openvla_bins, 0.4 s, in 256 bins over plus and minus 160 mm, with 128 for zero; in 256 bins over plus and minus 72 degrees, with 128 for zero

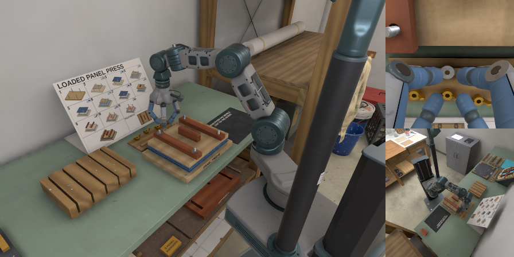R -124 -37 1153, -2 85 53, -99 4 -10, 31, tips 0 -25 157, 25 0 157, 0 25 157, -25 0 157. Base. Camera 666, 2 -84 -54

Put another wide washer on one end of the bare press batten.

129 137 135 128 129 127 49 128 128 128 128 128 128 128 128 128 128 128 128 128 128 128
